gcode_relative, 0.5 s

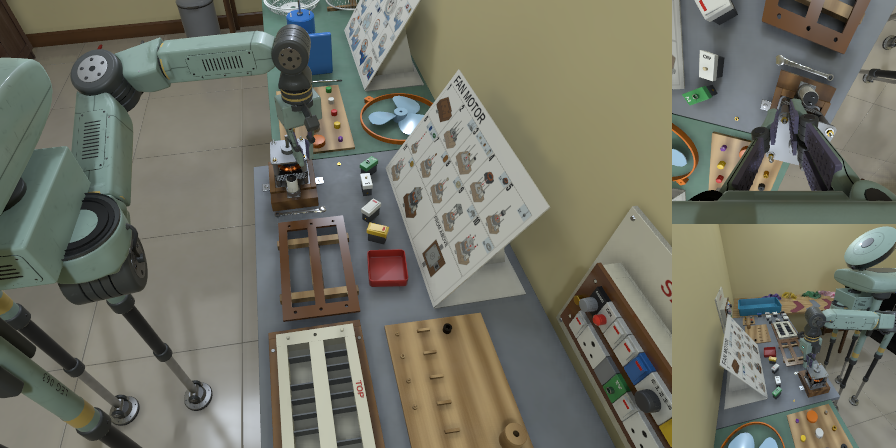R 581 306 130, 0 0 -100, -95 -30 0, 14. Base. Camera 571 -477 770, 6 66 -75, 99 -14 -4

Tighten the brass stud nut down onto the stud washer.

G91 G1 X4.5 Y4.8 Z0.3 A0.0 B0.2 C63.8 S14.3
